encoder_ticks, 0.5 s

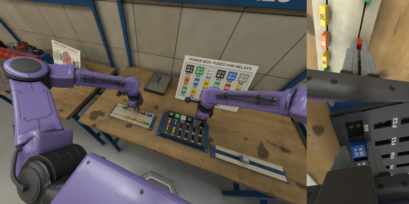R joints 125 11 38 95 -32 -59 155, 504 -80 71, 0 0 -100, -100 -5 0, 38. L joints 127 55 35 114 -60 -72 -21, 454 282 51, 0 0 -100, 100 4 0, 8. Torso joints 733. Base. Head 22 51. Camera 122 30 623, 58 24 -78, 38 -92 0
3474,2168,2475,3129,1678,1371,3816,38,3490,2679,2447,3347,1368,1227,1805,8,733,0,0,2048,2304,2627

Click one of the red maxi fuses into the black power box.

3558,2458,2456,3337,1520,1294,3416,38,3490,2563,2579,3393,1458,1164,1641,0,732,0,0,2048,2303,2627
